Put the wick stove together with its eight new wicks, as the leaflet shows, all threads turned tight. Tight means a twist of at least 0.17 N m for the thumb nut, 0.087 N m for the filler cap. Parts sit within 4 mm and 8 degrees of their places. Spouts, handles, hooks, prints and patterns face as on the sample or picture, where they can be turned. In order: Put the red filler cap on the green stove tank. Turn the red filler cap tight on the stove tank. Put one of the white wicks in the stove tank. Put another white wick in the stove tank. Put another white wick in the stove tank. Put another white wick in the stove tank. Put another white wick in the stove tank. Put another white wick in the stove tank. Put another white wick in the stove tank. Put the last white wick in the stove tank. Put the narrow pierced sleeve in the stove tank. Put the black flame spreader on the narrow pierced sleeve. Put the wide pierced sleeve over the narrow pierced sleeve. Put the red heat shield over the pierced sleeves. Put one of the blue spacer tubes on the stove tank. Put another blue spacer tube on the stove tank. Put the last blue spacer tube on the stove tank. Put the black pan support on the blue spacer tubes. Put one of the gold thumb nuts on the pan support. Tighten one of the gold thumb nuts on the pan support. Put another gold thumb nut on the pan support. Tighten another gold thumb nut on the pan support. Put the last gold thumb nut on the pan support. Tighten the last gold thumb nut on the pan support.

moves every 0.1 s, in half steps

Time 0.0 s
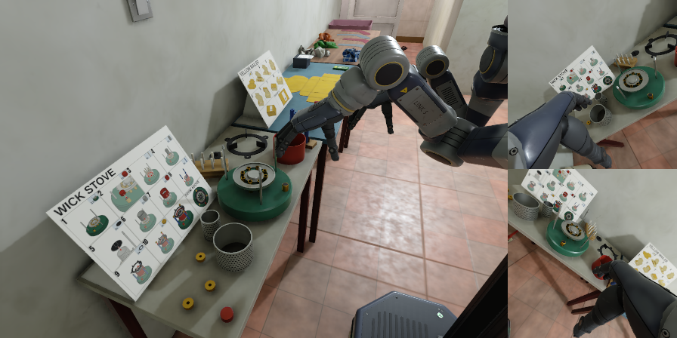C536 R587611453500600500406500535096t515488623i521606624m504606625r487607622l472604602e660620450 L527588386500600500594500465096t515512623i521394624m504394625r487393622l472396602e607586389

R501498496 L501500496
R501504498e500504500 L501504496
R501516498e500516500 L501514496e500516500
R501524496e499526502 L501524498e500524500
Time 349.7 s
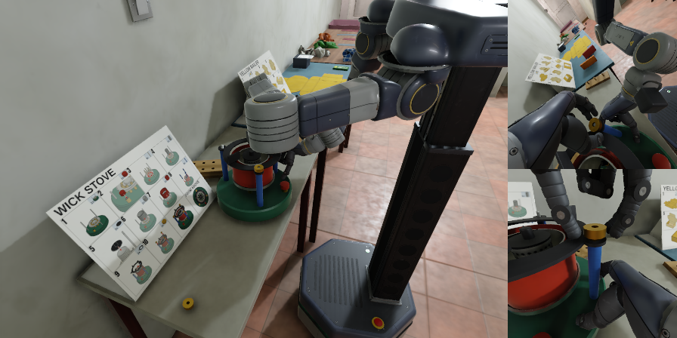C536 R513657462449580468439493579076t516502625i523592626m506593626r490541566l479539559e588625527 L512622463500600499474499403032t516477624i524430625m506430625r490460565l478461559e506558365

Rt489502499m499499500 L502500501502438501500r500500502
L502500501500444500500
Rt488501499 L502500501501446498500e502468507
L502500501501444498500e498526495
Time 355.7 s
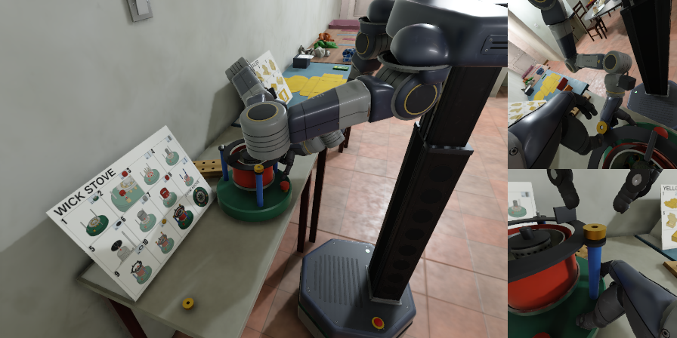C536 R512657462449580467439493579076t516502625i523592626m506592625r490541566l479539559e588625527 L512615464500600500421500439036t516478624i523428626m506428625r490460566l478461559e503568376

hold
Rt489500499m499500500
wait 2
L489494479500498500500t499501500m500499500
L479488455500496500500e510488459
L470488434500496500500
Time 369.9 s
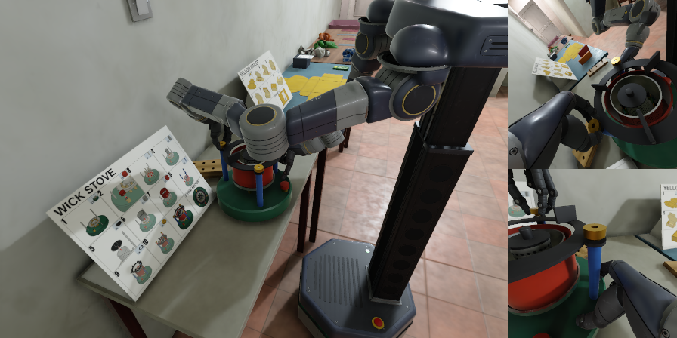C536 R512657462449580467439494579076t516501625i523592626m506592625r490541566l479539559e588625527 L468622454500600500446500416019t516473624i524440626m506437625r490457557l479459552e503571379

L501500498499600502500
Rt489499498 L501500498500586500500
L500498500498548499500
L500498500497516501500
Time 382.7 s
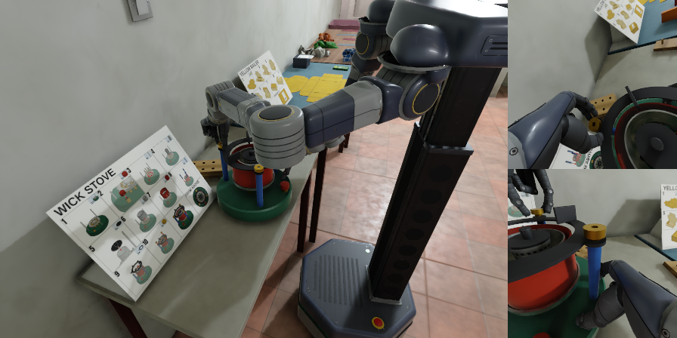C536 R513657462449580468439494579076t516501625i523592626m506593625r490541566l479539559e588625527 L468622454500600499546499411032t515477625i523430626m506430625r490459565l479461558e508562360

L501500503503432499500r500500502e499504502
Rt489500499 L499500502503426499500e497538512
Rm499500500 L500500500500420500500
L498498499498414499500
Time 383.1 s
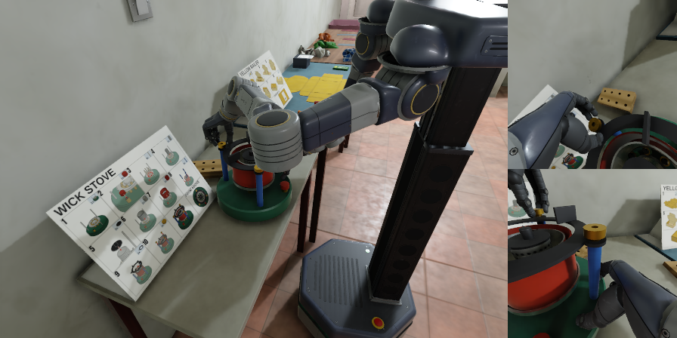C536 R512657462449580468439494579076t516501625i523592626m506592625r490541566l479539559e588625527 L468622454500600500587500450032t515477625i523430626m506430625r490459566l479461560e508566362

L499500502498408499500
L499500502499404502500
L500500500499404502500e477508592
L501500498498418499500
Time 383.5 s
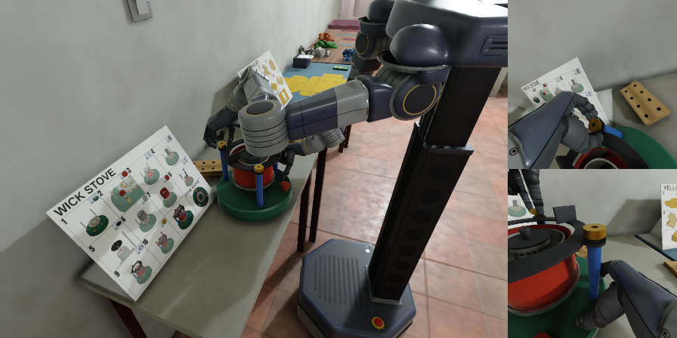C536 R512657462449580467439494579076t516501625i523592626m506592625r490541566l479539559e588625527 L467621455499600501598500518032t515477625i523430626m506430625r490459566l479461560e503568378

L501500498498456499500
hold
Rt489500499
Rt489500498
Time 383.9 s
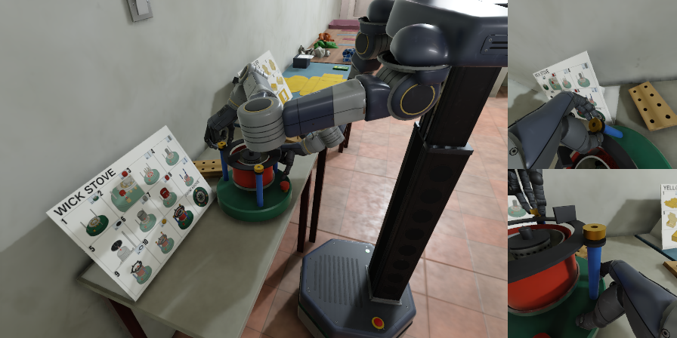C536 R512657462449580467439494579076t516501625i523592626m506592625r490541566l479539559e588625527 L467622454500600500595500530032t515477625i523430626m506430625r490459566l479461560e502569384

Lt500494500i500506500m500505500
L502500501500504500500
Rm499500501 L502500501500508500500t500494500i500506500m500505500
L501500498500510500500t500499500i500501500m500501500
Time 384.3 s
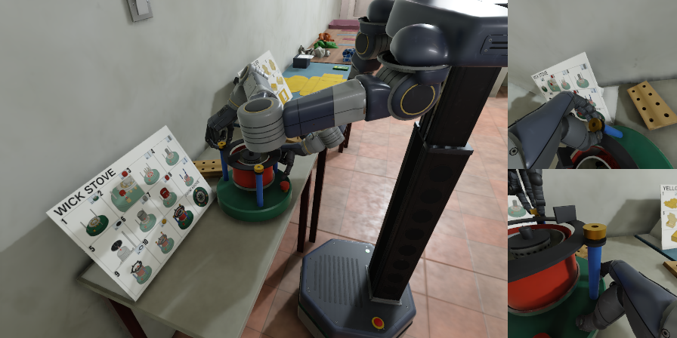C536 R512657462449580468439493579077t516501624i523592626m506592625r490541566l479539559e588625527 L467622454500600500597500526022t515472625i524435626m506434626r490459566l479461560e502569383

L501500498500510500500t500495498i500503499m500502499r500500498l500500499
Rt489501500 L500500500500508500500t500493498m500503499r500500497l501500497
Rt489502500 L500500500500522500500t500492498i500505499m500504499e502488479
L500500500500558500500r499500497l501499497
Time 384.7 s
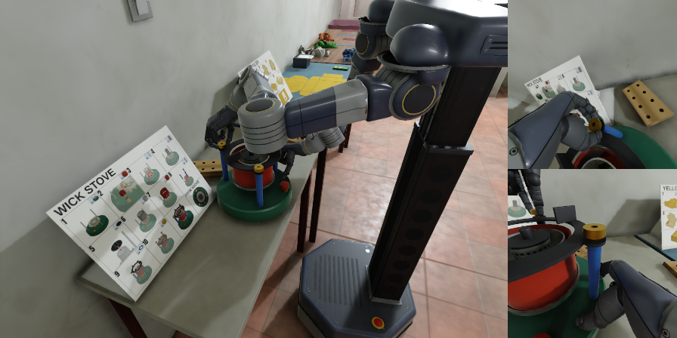C536 R513657462449580468439493579076t516501624i523592626m506592625r490541566l479539559e588625527 L467622454500600500600500510020t515471624i524437625m506435625r491459563l479461557e502568380

L501500498500584500500i499503499r499500497
L503500499501594498500r500500497l500500498e525494420
L503500499501592498500r500500497l500500498
Rt489501499 L500500500500584500500e520484450
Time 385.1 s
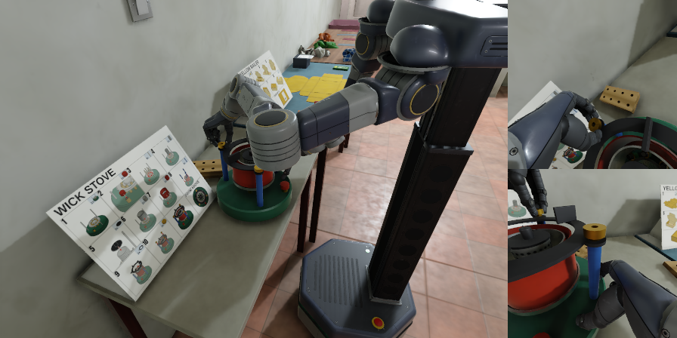C536 R513657462449580468439493579076t516501624i523592626m506593625r490541566l479539559e588625527 L468622454500600499587499450020t515471624i523436625m506435625r490460560l479461554e507566364

L500500500502576501500
L500498500502572501500r500499498l500499499
L500498500500572500500
L500500500500572500500e498522510
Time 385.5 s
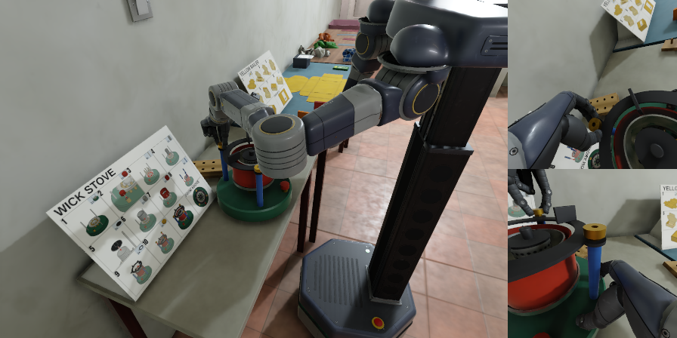C536 R513657462449580468439493579076t516501624i523592626m506593625r490541566l479539559e588625527 L468622454500600500540500408020t516471624i523436625m506435625r490459558l478460553e509567359

L499500502500576500500
L500500500500582500500
L500500500500588500500
L501500503500594500500e471502579
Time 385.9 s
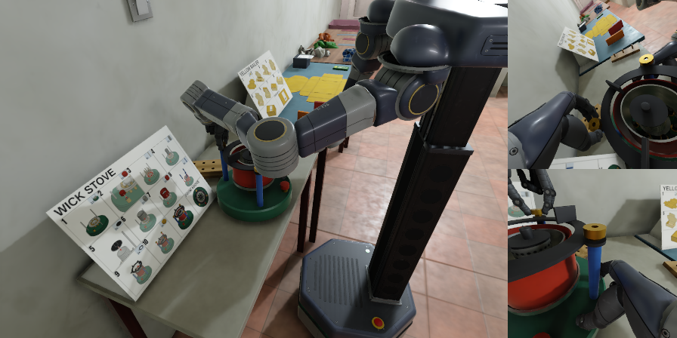C536 R513657462449580468439493579076t516501624i523592626m506593625r490541566l479539559e588625527 L467622454500600500478500402020t516471624i523436625m506435625r490459558l478460553e507573368

Rm499500500 L502500501500596500500
L502500501500596500500
L502500501498598499500t498493498r500499499l500499499e479464623
L501500503497596501500
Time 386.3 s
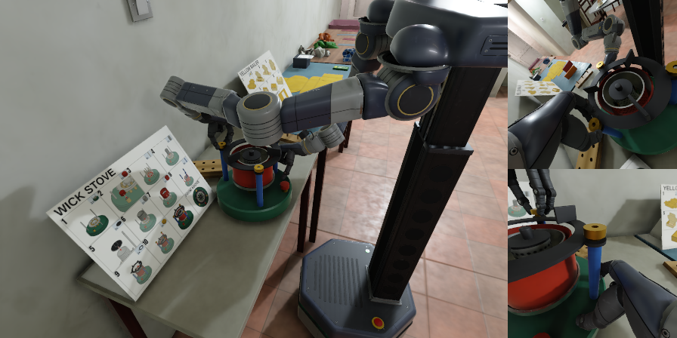C536 R512657462449580468439494579076t516501624i523592626m506593625r490541566l479539559e588625527 L467622454500600501418501443020t516471624i523436625m506435625r490458557l478459552e501568390

L501498503497568501500
L504498501497528501500
Rt488501499
L502498501498502499500
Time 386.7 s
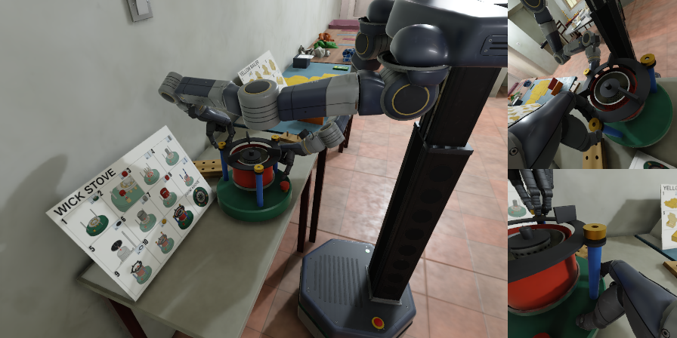C536 R512657462449580468439494579076t516501624i523592626m506593625r490541566l479539559e588625527 L467622454500600501408500461020t516471624i523436625m507435625r490458557l478459552e501566402

hold
hold
Rm499499501 L504498501499494502500t497494499
L504498501499488502500t499497500i500501500m500501500
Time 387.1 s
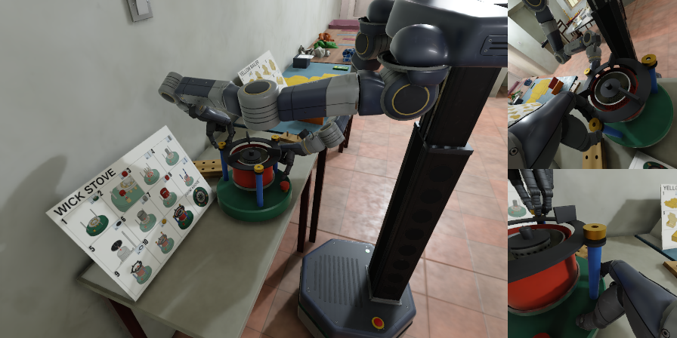C536 R512657462449580467439494579076t516501624i523592626m506593625r490541566l479539559e588625527 L467622454500600501408500460021t516471624i523436625m507435625r490458557l478459552e501566402

L502498501498486499500t501500500i500499500m500499500
L502498501498482499500t501501500i500498500m500498500
L502500501497452501500t500503500i500497500m500497500e501510432
L501500498500420500500t500503499i500496500m500496500
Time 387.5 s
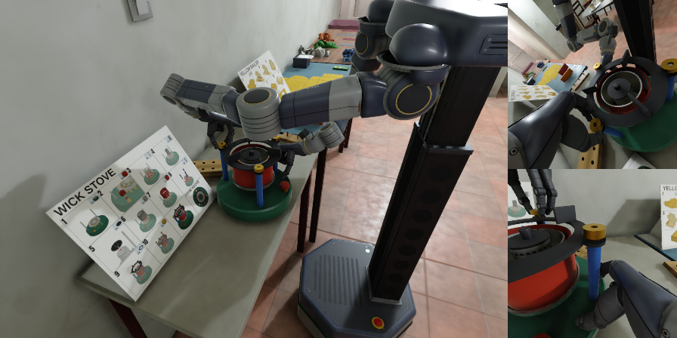C536 R512657462449580468439493579076t516501624i523592626m506592625r490541566l479539559e588625527 L467622455500600499419499441025t516474625i524434625m507433626r490458557l478459552e501567393

L501500496500406500500t500503499e516518384
L501500496500404500500i500498500m500498500r500500502l500500502
Rm499500500 L503500499502404501500t499501500i500498500l501502503e527506405
L502498501502404501500i500499500r500502506l500501503
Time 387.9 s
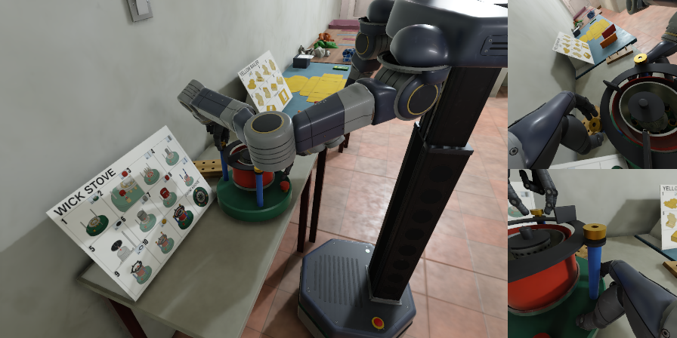C536 R512657462449580468439493579076t516501624i523592626m506592625r490541566l479539559e588625527 L467622454500600499488499401032t516477624i524430625m507430626r490458559l479460554e505570369

L502498501500414500500r500501504l501502503e522476440
L502500501500422500500r500500504l501502503
L502500501502426501500r500500502l501501503e504450480
Re499502497 L502500501502430501500r500500502e502464490
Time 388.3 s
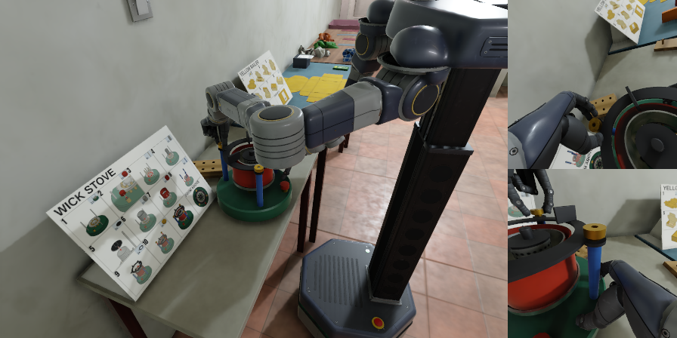C536 R513657462449580467439494579076t516501624i523592626m506593625r490541566l479539559e588626527 L468622454499600499546500411032t515477624i524430625m507430626r490459564l479461558e508562360

L502500501501432498500r500500502e501512503
Re499498497 L501500503501428498500r500500502l500500501e497542514
L499500502500420500500r500501501l500500501
L498500499500414500500
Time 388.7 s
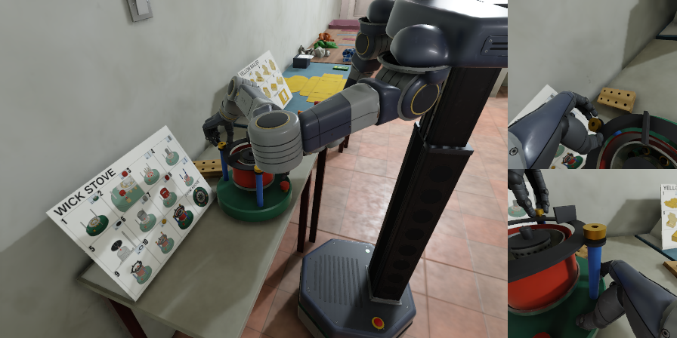C536 R513657462449580467439494579076t516501624i523592626m506593625r490541566l479539559e588625527 L468622454501600500582500443032t515477624i524430625m507430626r490459566l479461559e508566362

Rt488501499 L498498499500408500500
L500500500498404499500e473504580
L499500502497402501500
L500500500497418501500
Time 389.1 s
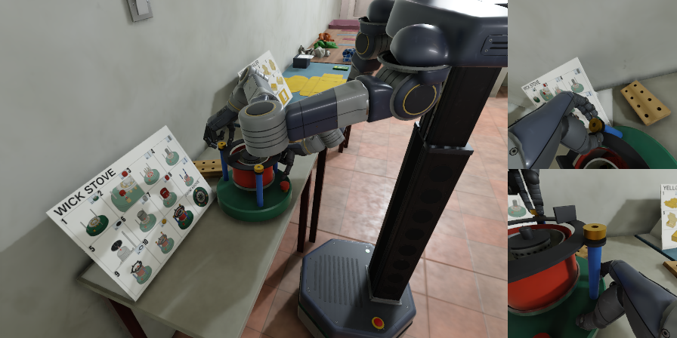C536 R512657462449580467439494579076t516501624i523592626m506593625r490541566l479539559e588625527 L467622455500600501598500519032t515477624i524430625m507430626r490460566l479461559e503568378

L503500499498456499500
hold
L501500498
hold
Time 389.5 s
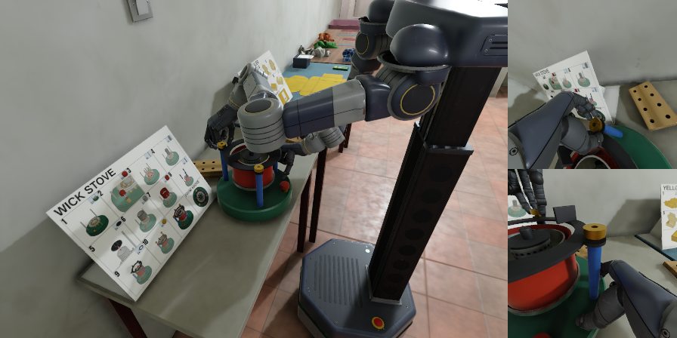C536 R512657462449580467439494579076t516501624i523592626m506593625r490541566l479539559e588625527 L467622454500600500595500530032t515477624i524430625m507430626r490460566l479461559e502569384

Lt500496500i500505500m500506500
L502500501500506500500
L500500500500508500500t500496500i500505500m500506499e500492489
L501500498500508500500t500496500i500504500m500501499
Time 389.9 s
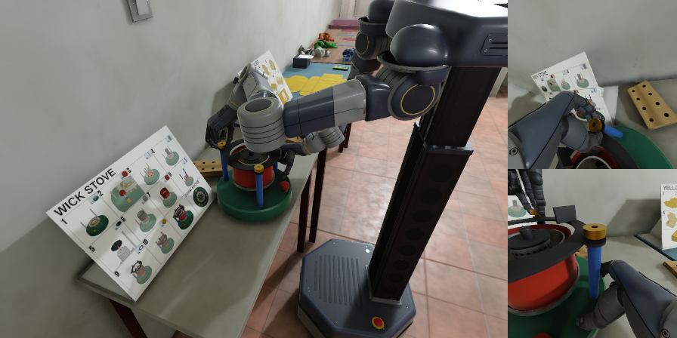C536 R512657462449580467439494579076t516501624i523592626m506593625r490541566l479539559e588625527 L467622454500600500596500526023t515473624i524435625m507435626r490460566l479461559e502569383

L502500501500510500500t500501500i500501500m500501499
L502500501500510500500t500497499i500502499m500503499r500500499
L501500498500522500500t500494499i499503499m499505499r500500497l500500498
Rm499499501 L501500498500556500500t500494499l501500497e511494444
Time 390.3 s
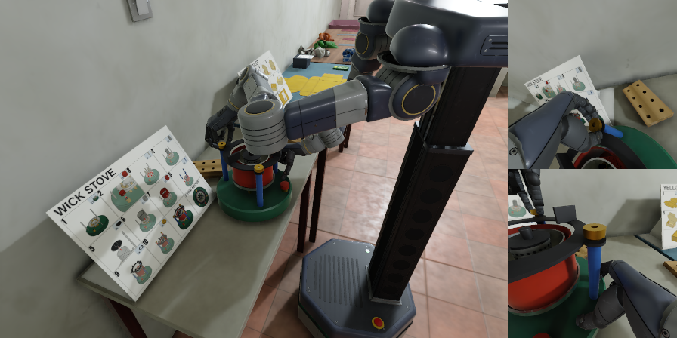C536 R512657462449580467439494579076t516501624i523592626m506592625r490541566l479539559e588625527 L467622454500600500599500510021t515472624i524436625m506436625r490460564l479461558e502568380

L502500501500586500500t500494499i499503499r500500497
L503500499500594500500i500503499m500504499r500500497l501499497e525494420
L501500498500592500500r500500497
Rt489502499 L500500500500584500500r500500497l500500498e520484450
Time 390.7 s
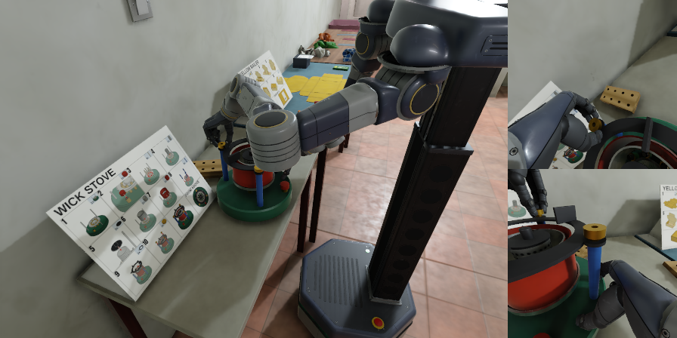C536 R512657462449580468440493579076t516501624i523592626m506592626r490541566l479539559e588625527 L468622454500600499583499444021t516472624i524436625m506436625r491460560l479460555e507567364

L500500500503576499500r499499498l500499498
L500500500503572499500e511500478
L500500500502572501500
L500500500500572500500r500499499l500499499
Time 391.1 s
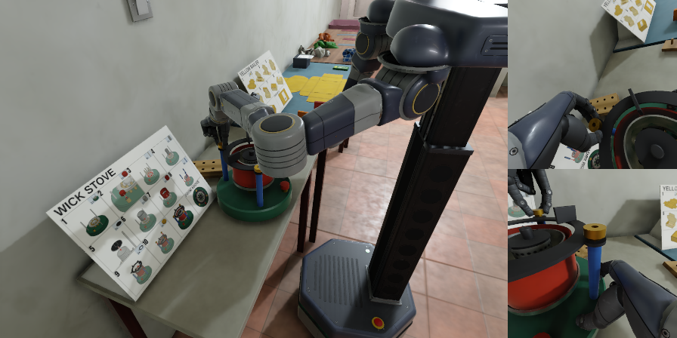C536 R513657462449580468439493579076t516501624i523592626m506593626r490541566l479539559e588625527 L467622454500600500540500409021t516472624i524436625m506436625r490459559l479459553e509566359

L500500500500576500500
Rm499499500 L500500500500582500500
L500500500500588500500t499494499r500499499e479516558
L500500500499594502500
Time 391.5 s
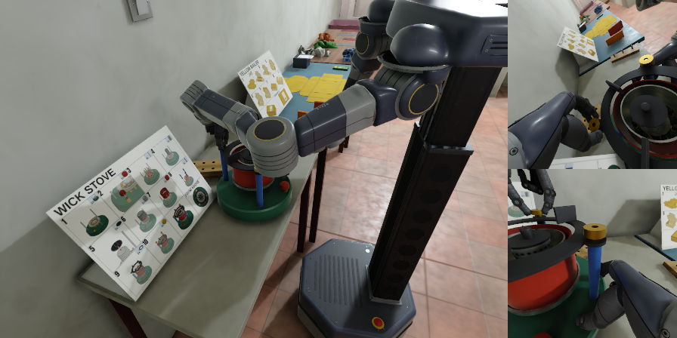C536 R512657462449580468439493579076t516501624i523592626m506593625r490541566l479539559e588625527 L467622454500600500478500403021t516472624i524436625m506436625r490458558l479459552e507573368

L500500500499596502500
L502500501500596500500e473480606
L502502501500596500500e476462620
L499502502499596502500
